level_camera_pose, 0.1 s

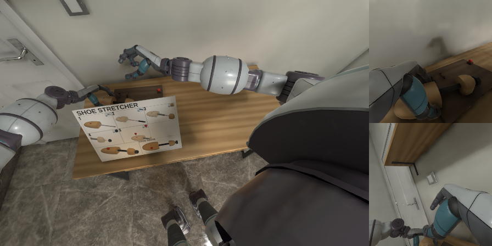R -258 440 496, -89 42 -19, -39 -44 81, 32, tips 21 22 153, 22 94 155, 9 55 92. L -461 710 514, 49 87 -2, -11 5 -99, 71, tips 22 -11 153, 30 -100 154, 6 -104 154. Base. Camera 748, 0 89 46, 100 0 0
R436610374411542481461456581032t500500500i500500500m500500500 L385678379549587498489505401071t500500500i500500500m500500500 B500500500

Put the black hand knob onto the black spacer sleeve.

L385678379549587498489504401057t499491499i499505500m500504500
